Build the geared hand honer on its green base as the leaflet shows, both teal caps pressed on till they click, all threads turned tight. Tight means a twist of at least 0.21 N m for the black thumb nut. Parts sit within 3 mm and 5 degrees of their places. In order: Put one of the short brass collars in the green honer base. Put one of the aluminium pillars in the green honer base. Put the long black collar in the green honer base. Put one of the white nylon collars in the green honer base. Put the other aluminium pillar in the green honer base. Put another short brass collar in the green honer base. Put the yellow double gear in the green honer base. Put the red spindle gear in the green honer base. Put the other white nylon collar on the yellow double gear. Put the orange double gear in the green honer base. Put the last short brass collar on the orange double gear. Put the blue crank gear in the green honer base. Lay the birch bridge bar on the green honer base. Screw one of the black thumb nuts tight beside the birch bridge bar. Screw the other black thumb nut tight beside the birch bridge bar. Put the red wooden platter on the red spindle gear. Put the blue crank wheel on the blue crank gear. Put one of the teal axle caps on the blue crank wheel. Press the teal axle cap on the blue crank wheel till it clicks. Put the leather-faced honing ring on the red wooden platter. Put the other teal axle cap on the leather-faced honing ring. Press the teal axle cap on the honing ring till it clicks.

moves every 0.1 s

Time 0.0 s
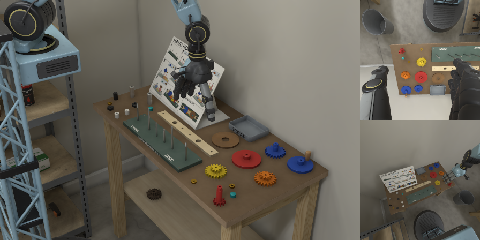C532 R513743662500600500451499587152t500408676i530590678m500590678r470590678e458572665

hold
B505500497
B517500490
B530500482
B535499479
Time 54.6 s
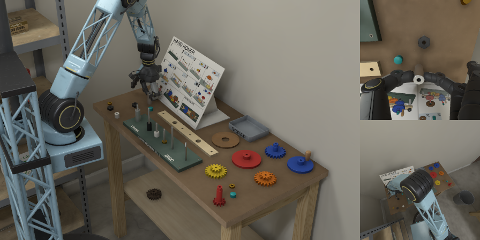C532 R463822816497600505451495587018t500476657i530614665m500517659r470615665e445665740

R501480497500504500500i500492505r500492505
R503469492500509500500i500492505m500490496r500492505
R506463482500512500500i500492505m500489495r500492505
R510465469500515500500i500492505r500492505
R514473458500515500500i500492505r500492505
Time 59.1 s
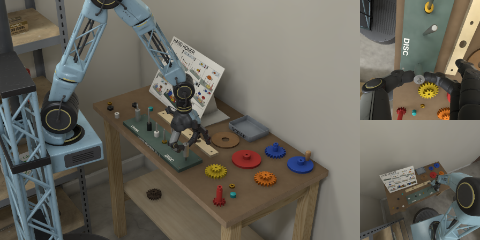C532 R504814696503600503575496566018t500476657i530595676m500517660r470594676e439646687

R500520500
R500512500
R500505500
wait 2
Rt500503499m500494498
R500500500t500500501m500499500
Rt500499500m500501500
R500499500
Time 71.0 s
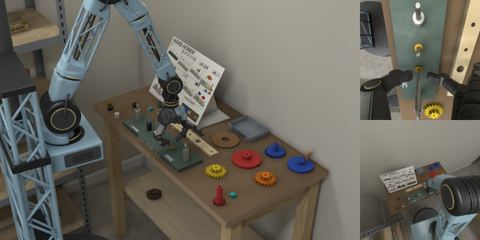C532 R491820715502600499585499552032t500471659i530624657m500527661r470624657e438647701

Rt500450520m500550519
Rt500448513m500555511
Rt500460503m500539501
Rm500520497
Rt500488497
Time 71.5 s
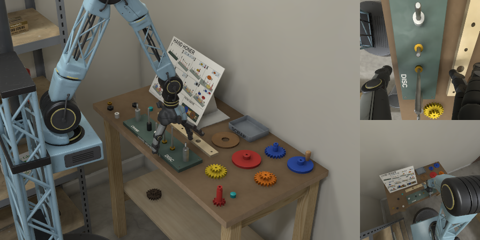C532 R491820715501600499585499552151t500414678i530624657m500588679r470624657e438647701

hold
Rt500498498m500498500
R500496500t500504499m500494500
R500492500t500508499m500491500
R500486499t500509500m500490500
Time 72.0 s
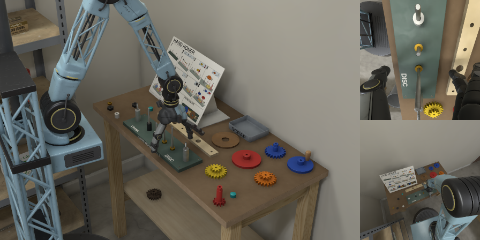C532 R491818715501600499585499552148t500413676i530624657m500584678r470624657e437647700

R501482499t500510500m500490500
R502477498500501500500t500509500m500490500
R504473496500502500500t500508500m500489500
R509471492500504500500t500506500m500489500
R514471489500506500500t500506500m500489500
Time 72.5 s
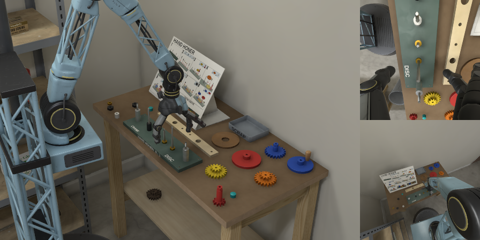C532 R493806713502600499587499550119t500425677i530624657m500568678r470624657e427642696

R518474486501508501500t500507500m500489500
R520478484500509501500t500507499m500489500
R524483481500510500500t500508499m500489500
R527488479500511500500t500508499m500489500
R528493477500512500500t500509500m500489500
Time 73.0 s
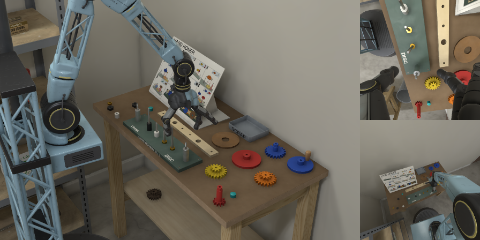C532 R504796705501600500594499535093t500435676i530624657m500552678r470624657e425641692

R529497476500512500500t500509500m500495500
R529499477500512500500t500510500m500496500
R529500477500513500500t500510500
R529502477500513500500t500509500
R528504477500513499500t500500499m500498500
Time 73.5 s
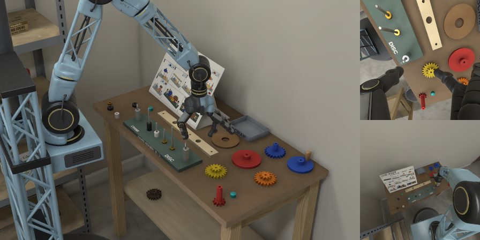C532 R518795693500600500599500513074t500448676i530624657m500546678r470624657e435645691

R527508478500514499500t500502500i500498502m500493499r500497503
R525512480500515499500i500500499m500499500r500501500
R524517482500516500500t500505500
R521521483500516500500t500502500m500501500r500501499
R515525488500514499500t500504500i500505496m500502500
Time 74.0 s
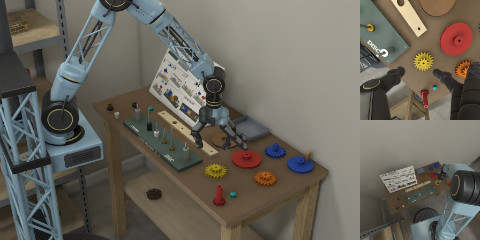C532 R531802682500600500599500485069t500451676i530620661m500543678r470624658e449651691

R509526493499512499500i500505496r500501499
R504524496500510499500r500503497
R503520498500508499500r500503497
R501515498500506499500
R500510500500504500500r500503497
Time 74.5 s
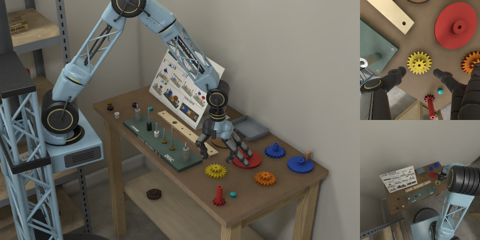C532 R534814680501600500595499469068t500453676i530625657m500544678r470622659e457657693

R500505500500502500500
R500502500
hold
hold
R500506500
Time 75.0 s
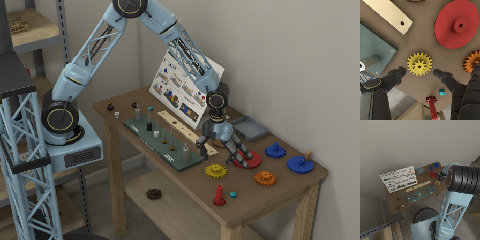C532 R534815680501600500594499467068t500453676i530625657m500544678r470622659e458658693

R500512500
R499518500500501500500
R499519500
R499518500
R501515500
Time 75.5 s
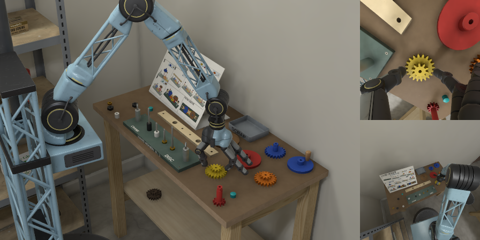C532 R533823680501600500594499466068t500453676i530625657m500544678r470622659e464661693

R501508499
R500503499
hold
hold
Rt500502500m500498500r500502498
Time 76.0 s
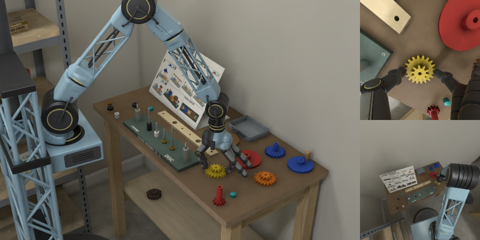C532 R534825680501600500594499466068t500453676i530625657m500545678r470622659e465662693

Rt500505500m500495500
Rt500509500m500491500
R500500500t500511500m500489500
Rt500504500i500499501m500493499r500502498
Rt500507499i500495504m500485497r500499501
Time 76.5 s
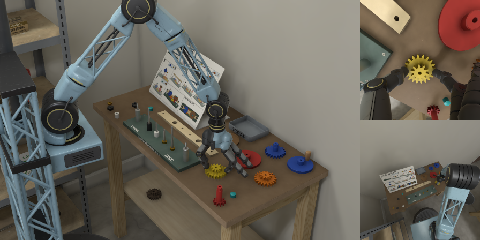C532 R534825680501600500594499466060t500459676i530624657m500542679r470621661e465662693

R499500500t500510497i500492506m500479494r500495504
R499495500i500492506r500492506
R500488500500498499500i500492506r500492506
R499474501500494499500i500492506m500481496r500492506
R497461502500491500500i500492505r500492505
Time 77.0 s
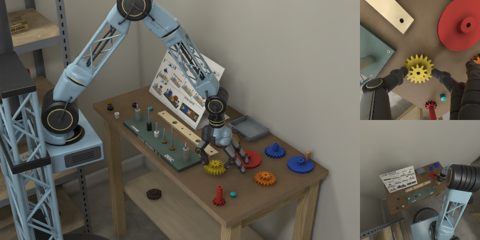C532 R533818680502600500596498471058t500458675i530612667m500539678r470611668e461660692

R493452506500487500500i500492505
R488449511500485500500i500492505r500497502
R480452518499484501500i500492505r500495503
R473457524499484501500i500492505r500495503
R468465529500484501500i500492504r500497501
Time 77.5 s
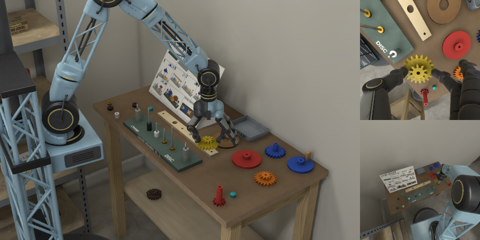C532 R524794688502600500600498498058t500458675i530600674m500539678r470602673e440647691

R465471531500485500500r500499501
R462476534500486501500r500498501
R461479536500487501500i500497501
R461480535500487501500r500501499
R461480535500486501500r500500499
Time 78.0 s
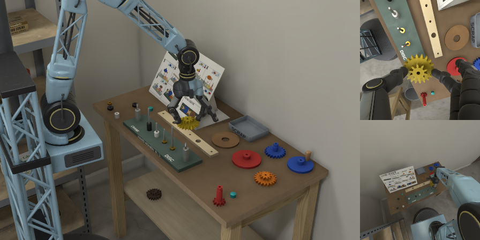C532 R505782706502600500597498522058t500458675i530594676m500539678r470601674e418639691

R461480536501486501500r500499500
R461482536501486501500
R461491534500484501500r500495502
R465503532500482501500
R472522526500481501500
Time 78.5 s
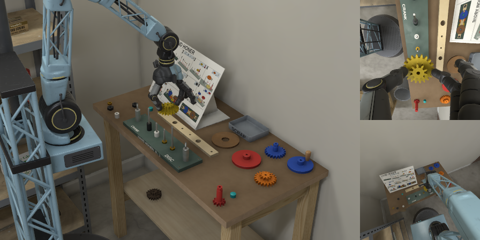C532 R486778723502600500587498549058t500458675i530594676m500539678r470596675e401636688

R481535519501482501500
R489543510501485501500
R496542504500488501500
R499532501500492500500
R500520501501495500500
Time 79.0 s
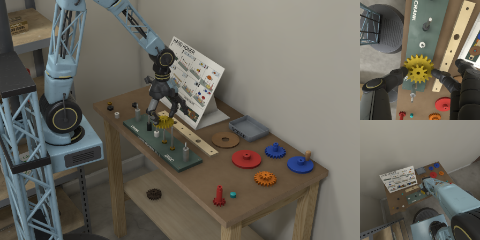C532 R482797727501600500574499568058t500458675i530594676m500539678r470596676e413639695

R500509500
R500503499500499500500
hold
hold
R501505500
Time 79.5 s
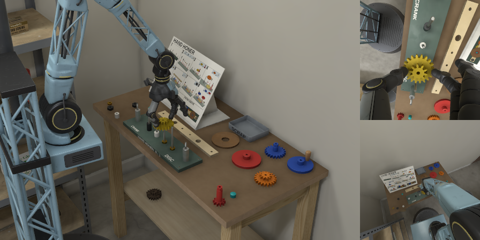C532 R482799727501600501573499569058t500458675i530594676m500539678r470596676e415639695

R502510501
R502512501
R501510501
R500510500
R500511500
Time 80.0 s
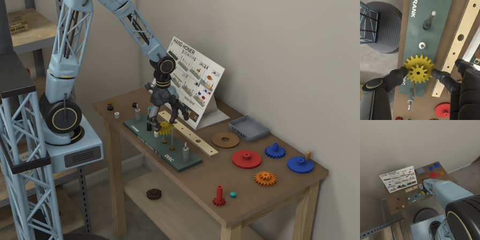C532 R483804727501600501573499569058t500458675i530594676m500539678r470596676e420641698

R500517500
R501523500
R501526500
R500525500
R500519500500499500500
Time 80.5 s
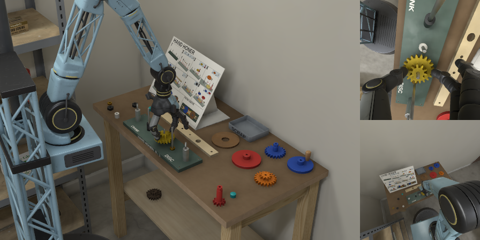C532 R483816727500600501573499569058t500457675i530594676m500539678r470596676e431645702

R500513500
R500505500500500500500
hold
R500500500
hold
Ri500501500
Rt500508499i500508496m500488497r500507497
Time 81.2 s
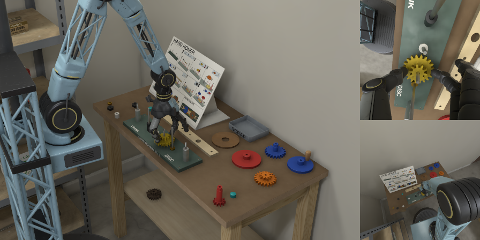C532 R483818727500600501572499569058t500457675i530594676m500539678r470596676e434646704

R500499500t500501500i500520489m500498499r500519489
Rt500496500i500522487m500505500r500519489
R500498499i500520487m500506500r500516489
Rt500495500i500514489m500507500r500514489
R500498500t500498500m500503500
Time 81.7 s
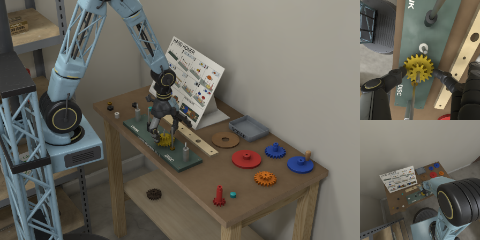C532 R483818727500600501572499569066t500454675i530621661m500544678r470618663e433646704

R500495500
R500490500i500504497
R500487500
R500486500i500502498
R500491500i500501499
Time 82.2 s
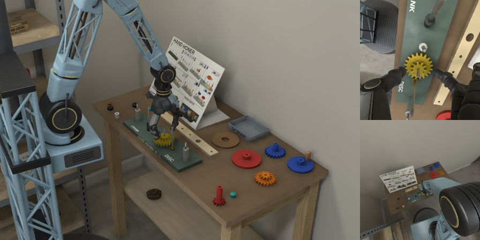C532 R483813727500600501572499569068t500454675i530625657m500545678r470624657e429644702

hold
hold
hold
R500494500t500503500m500497500
R500485500t500507500m500493500
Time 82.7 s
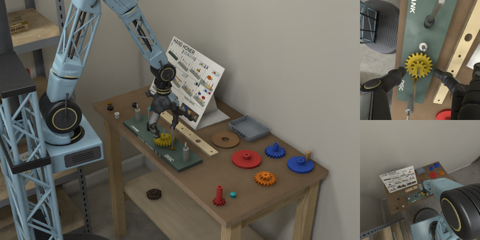C532 R483811727500600500572500569067t500454675i530625657m500544678r470624657e427643701

R501471497500501500500t500510500m500490500
R503461492500502500500t500512500m500488500
R509458482501503500500t500501500m500498500
R515463472501503500500t500506499i500496503m500492498r500497503
R523476461500503500500t500501500i500499500m500499500r500501500
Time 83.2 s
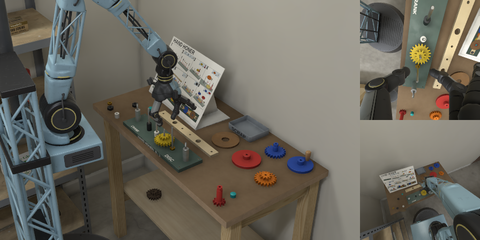C532 R486794721501600502575498566048t500463676i530624657m500534677r470624657e413638692

R527489453500503499500t500504500i500501499m500496500
R528502449500503499500t500504500m500498501
R528507448t500504499i500500501m500494499r500498501
R529510449499502500500t500500501i500500501m500500501r500500499
R529511450499503500500t500501500m500499500r500500499
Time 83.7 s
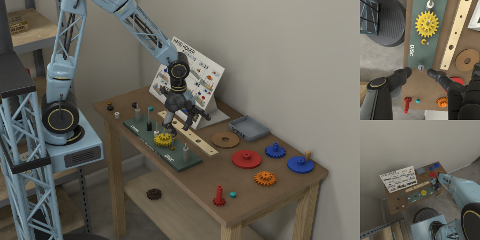C532 R500793696502600502577497563037t500468675i530625657m500528677r470623658e419639688

R529510449500503499500t500505499i500498502m500492498r500498502
R528510449500502498500t500501500i500501499m500501500r500501500
R528510449500502499500m500502501
R528510450499502499500
R528510450499502499500
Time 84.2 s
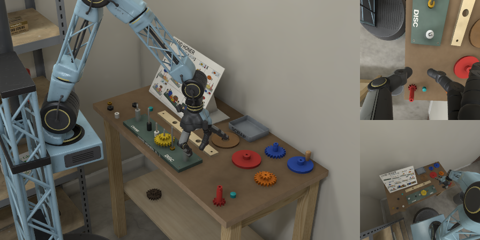C532 R514799669502600503580496560037t500469675i530623658m500529678r470625657e435644682

R528510449500502499500
R528510449500503499500
R528510450
R526508454499502499500e525516485
R523507459499502498500e521515486
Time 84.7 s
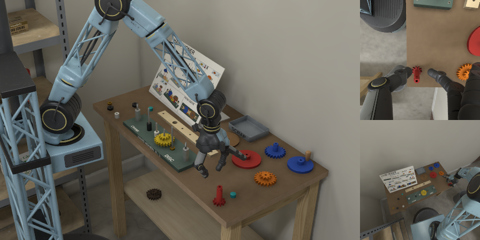C532 R528804644503600503582496557037t500468675i530623658m500529678r470625657e450652672

R517506470
R510504481500501499500
R504501492
hold
hold
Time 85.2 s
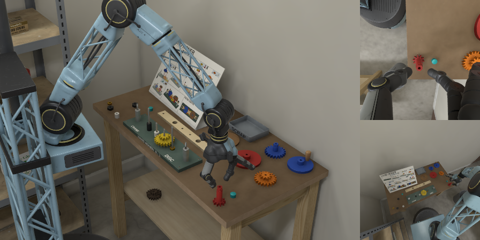C532 R533806635504600503583495555037t500468675i530623658m500529678r470625657e454656668

R500500501
hold
hold
hold
hold
R500504500
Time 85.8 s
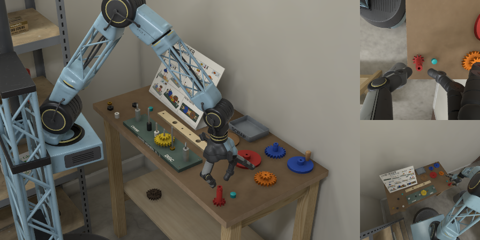C532 R533806635504600503583495555037t500468675i530623658m500529678r470625657e454656668

R500509500
R500514500
R500517500
R500518500
R500517500
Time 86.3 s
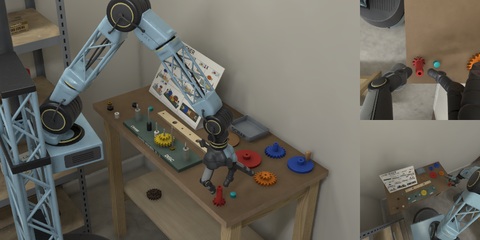C532 R533814635504600503583495555037t500468675i530623658m500529678r470625657e458659667

R500514500
R499510500
hold
R500502500
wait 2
Rt500503501m500496500
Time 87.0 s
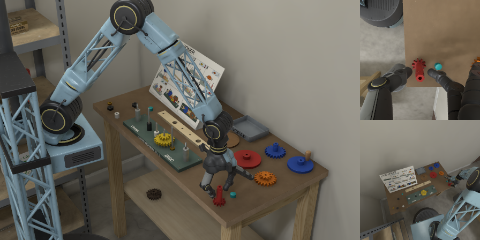C532 R533817635504600503583495555037t500468675i530623658m500529678r470625657e461661666

Rt500506501m500493500
Rt500509500m500489500
Rt500511500m500488500
Rt500502499m500497499
Rt500507498i500499500m500491497r500498501
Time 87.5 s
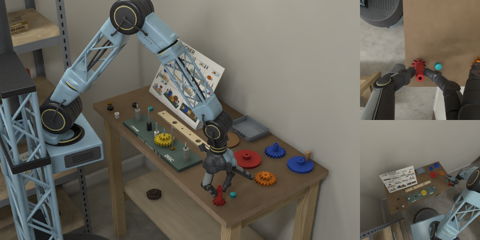C532 R533817635504600503583495555019t500477676i530623658m500519678r470624657e461661666

Rt500510496i500496504m500485493r500494505
Rt500513495i500492506m500481492r500493506
R500496500t500513496i500492506r500492506
R500490500t500513496i500492506m500482493r500492506
R497481504i500492505r500492506
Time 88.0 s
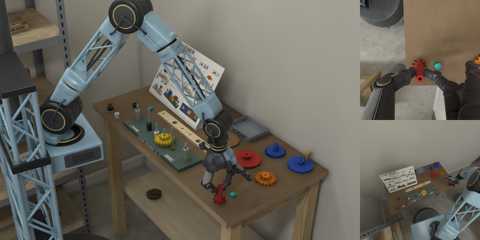C532 R533815635505600503583495555015t500479675i530612667m500517677r470614665e460660666

R493472513500499500500i500492505m500481492r500492505
R486469526t500513495i500493504m500480492r500492505
R479472538500498500500i500492504r500492505
R474477546i500493504r500492505
R473478549500498501500i500493503r500492504
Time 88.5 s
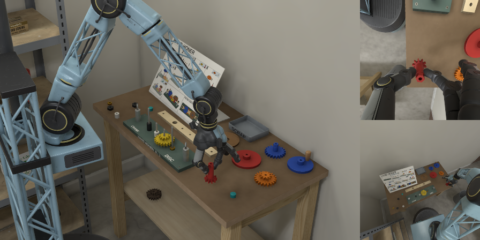C532 R524801651505600503582494557015t500479675i530600674m500518677r470602673e445650674

R473478549i500494503
R473478549
R473479549501498501500i500497501r500496502
R473479550
R473479549501498500500
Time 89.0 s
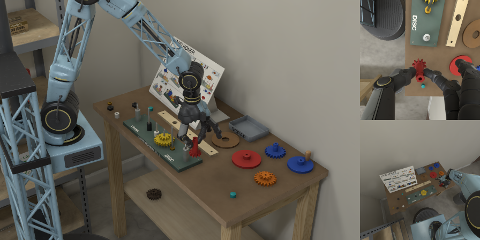C532 R511790677504600503580495560015t500479675i530594676m500518677r470595676e425641683

R473478549
R473478549500498501500
R474478549
R474479548501498501500
R474479547
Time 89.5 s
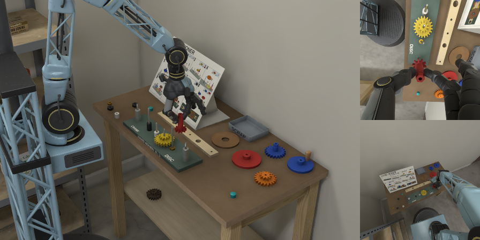C532 R497779702505600503578495562015t500479675i530594676m500518677r470595677e406637686

R477484542
R482493534501499501500
R489504522
R495511511
R499512504500499500500
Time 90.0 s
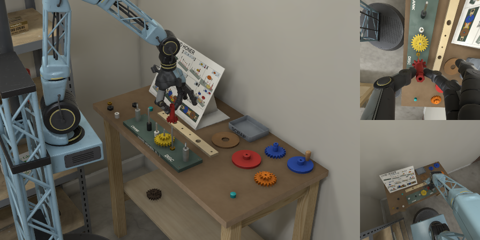C532 R490778715504600503578495563015t500479675i530594676m500518677r470595677e400636686

hold
hold
R500499499501500500500
R500500500
hold
